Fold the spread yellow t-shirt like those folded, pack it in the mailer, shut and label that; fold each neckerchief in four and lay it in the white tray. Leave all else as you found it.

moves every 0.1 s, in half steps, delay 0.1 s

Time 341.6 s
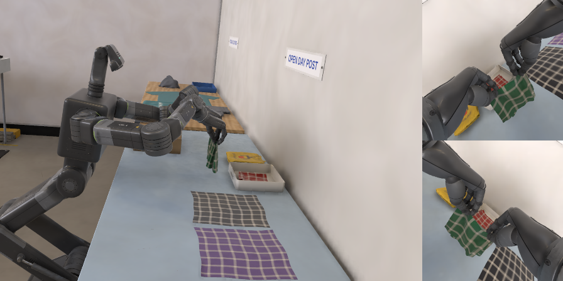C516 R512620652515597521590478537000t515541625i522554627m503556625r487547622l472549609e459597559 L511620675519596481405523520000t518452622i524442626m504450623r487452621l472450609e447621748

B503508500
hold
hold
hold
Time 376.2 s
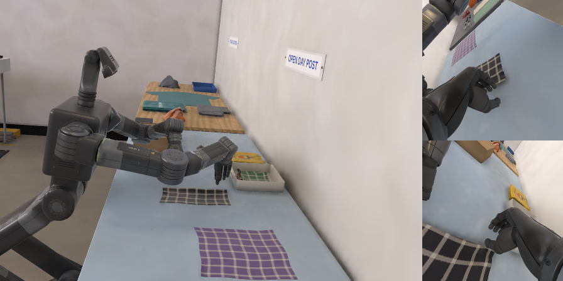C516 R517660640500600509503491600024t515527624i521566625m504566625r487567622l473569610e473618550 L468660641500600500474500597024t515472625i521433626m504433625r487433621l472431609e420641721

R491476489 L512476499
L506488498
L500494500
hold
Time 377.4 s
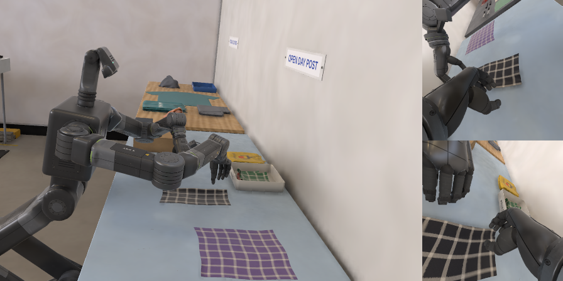C516 R514654622498600509528491596032t515523624i521570625m504570625r487571622l473573610e472613528 L475654640497600496450502587032t515476625i521429626m504429625r487429621l472427609e424639720

R480492440500528506500 L523494490496470504500
R480494450500528506500 L523494490496470502500
R477496460502530506500 L523496490496472502500
R474500468504530506500 L523498490494476502500
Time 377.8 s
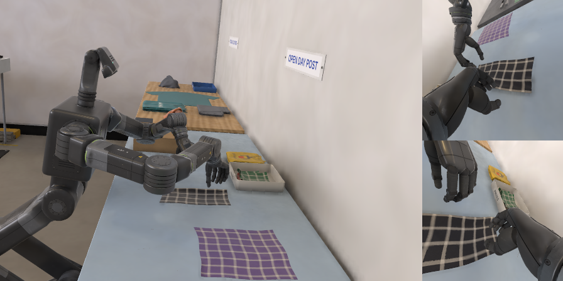C516 R510653610497599510547492588032t515523624i521570625m504570625r487571622l473573610e468611515 L480653638496600492434503575032t515476625i521429626m504429625r487429621l472427609e426639718

R470502472504530504500e481490462 L525502488494478502500
R468504476504530504500 L527504488496478502500
R466504477504530504500 L529506488496478502500
R465508479504530504500 L529508488496478502500
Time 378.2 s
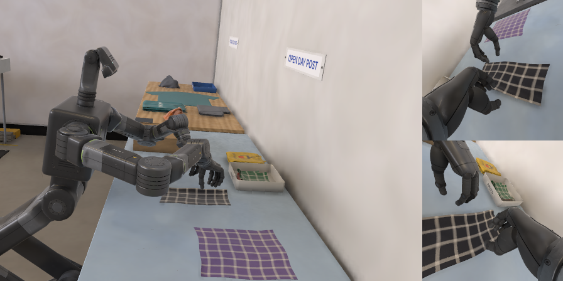C516 R505653605496599514565492576032t515523624i521570625m504570625r487571622l473573610e464610507 L485653636496599488423505563032t515476625i521429626m504429625r487429621l472427609e428641715

R465510479504530504500 L527510486494478502500
R467512481504530504500 L525512484494480502500
R471514484504530504500 L523512486496480502500
R477514488504528504500 L519514485496478502500
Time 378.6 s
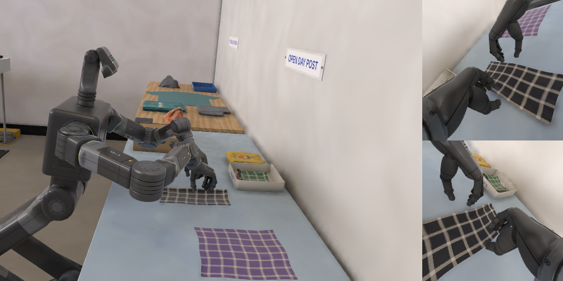C516 R498656601497598517579492561032t515523624i521570625m504570625r487571622l473573610e460611501 L491656633497599484414506551032t515476625i521429626m504429625r487429621l472427609e431643712

R481516493502528504500 L513516483496478500500
R486520499502530504500 L507520481496478500500
R491524507502530502500e511516519 L504524478496476500500
R495534514502528502500 L500532480498474500500
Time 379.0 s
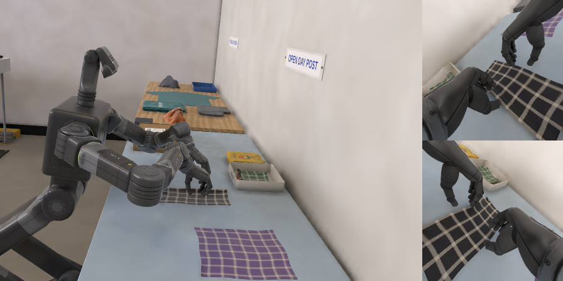C516 R495660600498598520590494543032t515523624i521570625m504570625r487571622l473573610e460615501 L494660629499598481407506537032t515476625i521429626m504429625r487429621l472427609e432647708

R497540516500524500500 L497542482500476500500
R497542512500516500500 L497542490500484500500e493520489
R498534506 L498534496e490512499
R498520500 L498518500
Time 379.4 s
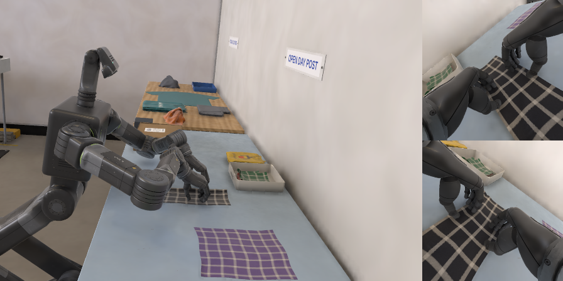C516 R495668602500598520595494530032t515523624i521570625m504570625r487571622l473573610e462620506 L494668626501598480403506524032t515476625i521429626m504429625r487429621l472427609e431652704

L498506500
hold
Lt500501500
hold
Rt500504500i500496500m500495500r500495500l500496500 Lt500495500i500506500m500505500r500505500l500505500
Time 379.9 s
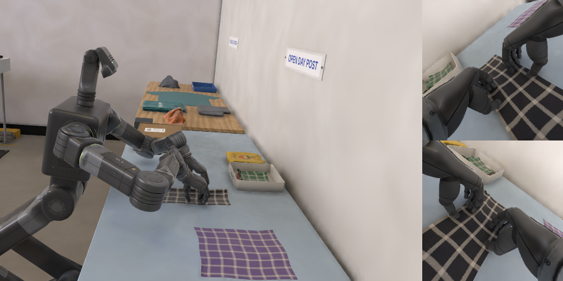C516 R495669602500598521595493530031t515524624i521570625m504570625r487571622l473573610e462621506 L494669626501598480403506524032t515476624i521429626m504429625r487429621l472427609e430652704

Lt500496500
Rt500504500i500496500m500495500r500495500l500495500 Lt500496500i500506500m500506500r500505500l500505500
Rt499503500i500496500m500495500r500495500l500495500 Lt499496500i500506500m500506500r500505500l500505500
Rt499503500i500496500m500495500r500495500l500495500 Li500506500m500506500l500505500
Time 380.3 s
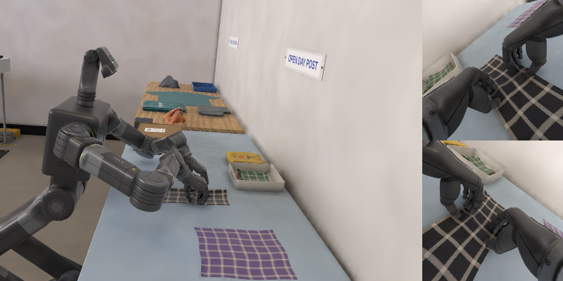C516 R495669603500598521595493530023t516528624i521566625m504565625r487565622l473568610e462621506 L494669626501598480403506524022t516472624i521436626m504435626r487435621l472433609e430652704

Rt499503500i500496500m500495500r500495500l500494500 Lt499497500i500507499m500506499r500505500l500505500
Rt499503500i500496500m500495500r500495500l500494500 Lt500496500i500507499m500506499r500505500l500505500
Rt499503500i500496500m500496500r500495500l500494500 Li500506500m500505500r500505500l500505500
Rt500504500i500496500m500496500r500495500l500494500 Lt499496500m500504500r500505500l501505500
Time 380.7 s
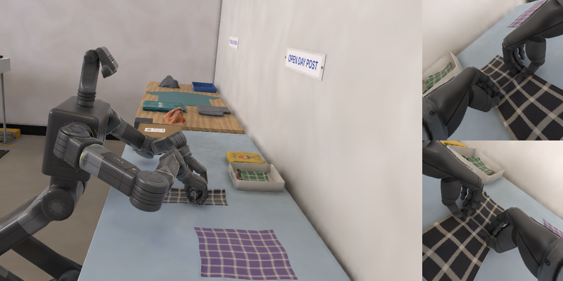C516 R495669603501598521595493530014t515531624i521561625m504559625r487559622l472560610e462621506 L494669626502598480403507524010t516468624i521444625m504442625r487441621l472440609e430652704

Rt500504500i500495500m500496500r500495500l500494500 Lt499496500i500506500m500504500r500505500l501505500
Rt500504500i500495500m500496500r500495500l500494500 Lt499495500i500507499m500505500r500505500l500505500
Rt499504500i500495500m500496500r500495500l500494499 Lt499494500i500507498m500505500r500505500l500505500
Rt499504500i500495500m500496500r500495500l501495499 Lt499492499m500506500r500505500l500505500
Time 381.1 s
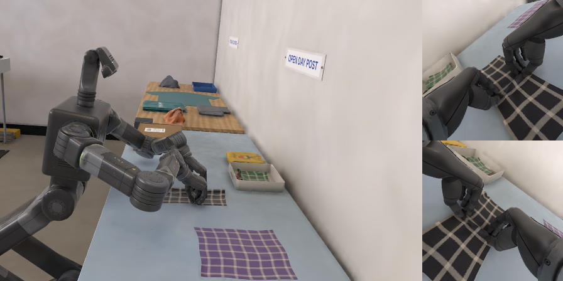C516 R495669603501598521595493530005t516535624i521555625m504554625r487552622l472553610e462621506 L495669626502598479403507524005t516467625i521448626m504445626r487447622l472446609e430652704

Rt500505500i500495500m500496501r500496500 Lt499492499m500506500r500505500l500504500
Rt500505500i500494499m500496501 Lt499496499m500506500
Rt500507499m500501500 Lt500491498i499504499m500502499
Rt500505499i500497499m500499499 Lt500487496i499505498m500502498
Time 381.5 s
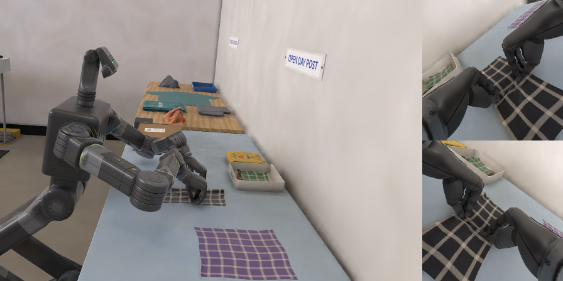C516 R495668603501598521595493530000t515536625i521551626m504551626r487548622l473549609e462621506 L495668626502598479403507524000t515465626i521453625m504451626r487453622l472451609e430652704

Rt500510497i499494498m500497499 Lt501483495i499507498m501503498
Rt501514495i499492497m500495498
Rt501515495i499491497
hold
hold
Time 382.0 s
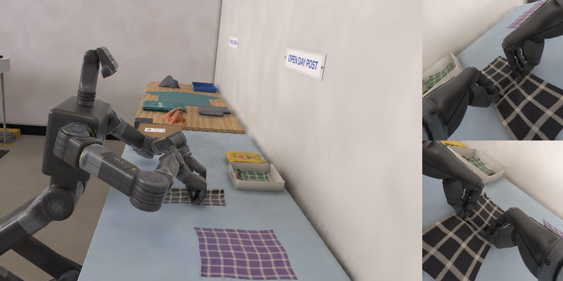C516 R495669603501598521595493530000t516537625i522551626m504551625r487547622l473549609e462621506 L494669626502598479403507524000t516463626i521451625m505450626r487453622l472451609e430652704

hold
hold
R498498498t501518494i498490496m500495498 L498498504t501482493i499509496
R498490498t502527489i498485494m500493497 L498488502t502473488i498514493m500507496
R498476498t503534484i497482492m501491496 L498476502t503466484i497518492m500509495
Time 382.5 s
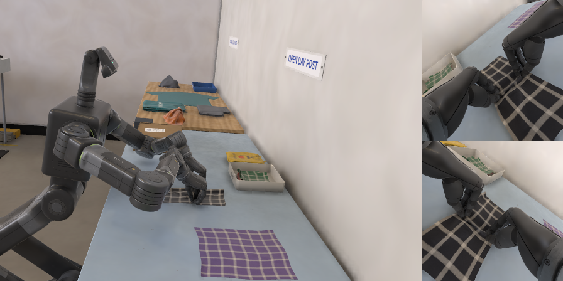C516 R495668603500598521595493530000t515537625i521550625m504550625r487547622l473549609e462621506 L494668626501598480403506524000t516461625i522453624m505450626r487453622l472451609e430652704

R498464498 L498464502t503472487i498513494m500508496
R498458500t505534484 L498458502t503480492i499508496m501506497
R498462500i497482491m500491495 L498460500t503486495i499506498m501504498
R498468500t504533484m500490495 L498468500t503486495
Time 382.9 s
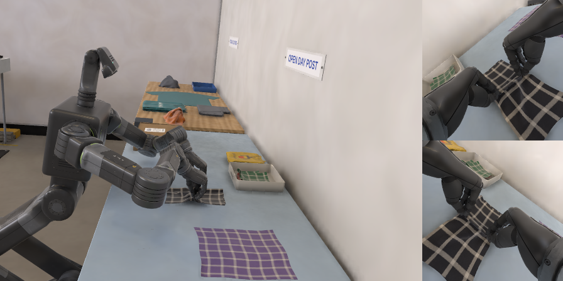C516 R495662603500598520595494530000t515540625i523549625m505550626r487547622l473549609e462619506 L494662626501598480403506524000t514459624i522453625m504450626r487453622l472451609e433650704

R498476500e504480500 L498478500
Ri497481491e502486500 L498488500
hold
hold
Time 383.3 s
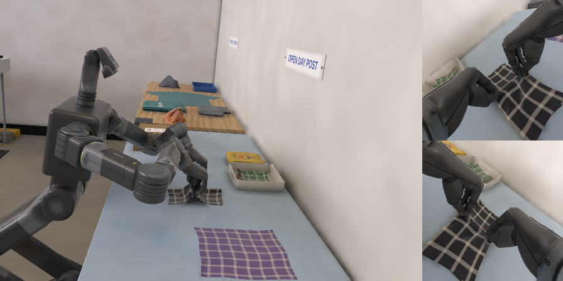C516 R495658603500598520595494530000t514541624i522550626m503551626r487547622l473549609e463615506 L494658626501598480403506524000t514459624i521452625m504449626r487453622l472451609e435648703

hold
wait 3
L498498504
hold
hold
